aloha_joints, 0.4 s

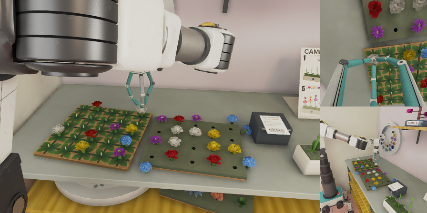R joints 68 35 -81 87 71 -85 -84, 631 -180 79, 0 0 -100, -72 70 0, 20, tips 0 -16 199, 14 8 199, -14 8 199. Torso joints 410. Base. Camera -250 -329 604, 85 7 -52, 9 -100 1
[1.184, 0.606, -1.414, 1.525, 1.243, -1.482, -1.460, 0.11, 0.000, -0.016, 0.199, 0.014, 0.008, 0.199, -0.014, 0.008, 0.199, 0.410, 0.000, 0.000, 0.000]

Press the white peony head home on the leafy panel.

[1.176, 0.601, -1.417, 1.513, 1.236, -1.472, -1.464, 0.00, 0.000, 0.000, 0.193, -0.006, -0.004, 0.191, 0.006, -0.004, 0.191, 0.410, 0.000, 0.000, 0.000]
